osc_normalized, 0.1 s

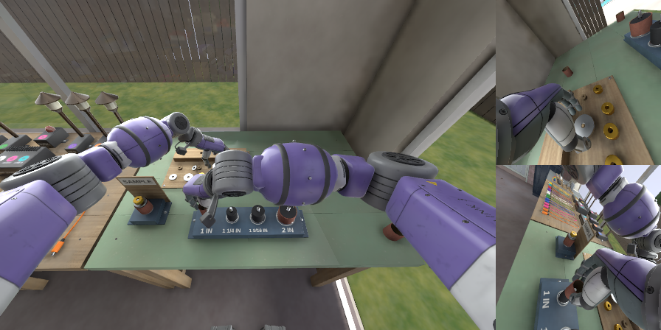R 374 123 105, 0 0 -100, 50 87 1, 22, tips 15 29 124, 24 65 126, 6 66 125, -11 43 55. L 602 121 38, 0 0 -100, -34 94 0, 55, tips 15 -12 124, 24 -82 126, 6 -82 125, -10 -41 66. Base. Head 0 48. Camera 151 0 528, 67 0 -74, 0 -100 0

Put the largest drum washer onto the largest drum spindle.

[-0.001, 0.001, -0.008, 0.000, 0.000, 0.000, 0.85, 0.000, 0.000, 0.000, 0.000, 0.000, 0.000, 0.000, 0.000, 0.000, 0.000, 0.000, 0.000, 0.000, 0.001, -0.016, 0.000, 0.000, 0.000, -0.16, 0.000, 0.000, 0.000, 0.000, 0.000, 0.000, 0.000, 0.000, 0.000, 0.000, 0.000, 0.000, 0.000, 0.000, 0.000, 0.000, 0.000]
